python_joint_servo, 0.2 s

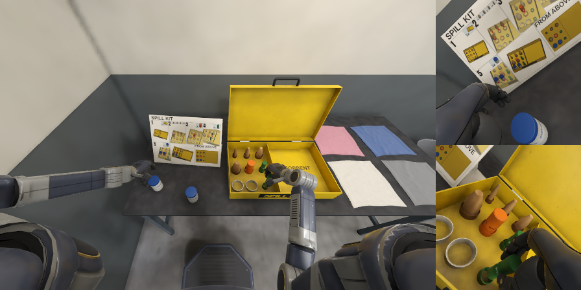R joints 84 1 -67 98 19 -65 -30, 455 -264 108, 1 0 -100, 98 18 1, 18, tips 16 29 124, 24 63 125, 6 61 125, -10 43 56, -22 42 50. L joints 68 88 -138 95 17 -18 85, 458 342 127, 0 -1 -100, -100 9 0, 80, tips 15 1 124, 24 -94 125, 7 -94 126, -10 -40 66, -22 -39 59. Torso joints 751. Base. Head 0 50. Camera 110 1 788, 64 0 -77, 0 -100 0
right.servo_j([1.468, 0.026, -1.161, 1.707, 0.339, -1.139, -0.532])
right.gripper.move(0.018)
right.move_thumb(0.016, 0.029, 0.124)
right.move_index(0.024, 0.063, 0.125)
right.move_middle(0.006, 0.061, 0.125)
right.move_ring(-0.010, 0.043, 0.056)
right.move_little(-0.022, 0.042, 0.050)
left.servo_j([1.179, 1.534, -2.416, 1.660, 0.304, -0.312, 1.488])
left.gripper.move(0.080)
left.move_thumb(0.015, 0.001, 0.124)
left.move_index(0.024, -0.094, 0.125)
left.move_middle(0.007, -0.094, 0.126)
left.move_ring(-0.010, -0.040, 0.066)
left.move_little(-0.022, -0.039, 0.059)
torso.move(0.751)
base.move(0.000, 0.000, 0.000)
head.move(0.001, 0.872)

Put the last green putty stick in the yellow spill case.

right.servo_j([1.483, -0.003, -1.146, 1.694, 0.337, -1.118, -0.576])
right.gripper.move(0.003)
right.move_thumb(0.017, 0.042, 0.121)
right.move_index(0.023, 0.057, 0.123)
right.move_middle(0.006, 0.055, 0.122)
right.move_ring(-0.010, 0.043, 0.055)
right.move_little(-0.021, 0.041, 0.051)
left.move_little(-0.021, -0.039, 0.059)
